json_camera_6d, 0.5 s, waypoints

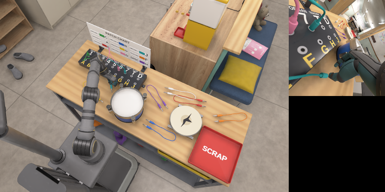R -225 -80 1389, -9 61 79, 90 40 -20, 12, tips 13 22 105, 13 57 105, 5 36 62. Base. Camera 1259, 0 -45 -89
{"arm": {"position": [-0.225, -0.080, 1.389], "rotation": [0.435, -0.689, 0.580, 0.896, 0.397, -0.200], "gripper": 0.012, "thumb": [0.013, 0.022, 0.105], "index": [0.013, 0.057, 0.105], "middle": [0.005, 0.036, 0.062]}, "base": [0.000, 0.000, 0.000]}

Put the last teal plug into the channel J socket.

{"arm": {"position": [-0.239, -0.078, 1.401], "rotation": [0.051, -0.885, 0.462, 0.999, 0.046, -0.022], "gripper": 0.012, "thumb": [0.013, 0.022, 0.105], "index": [0.012, 0.056, 0.105], "middle": [0.005, 0.036, 0.062]}, "base": [0.000, 0.000, 0.000]}
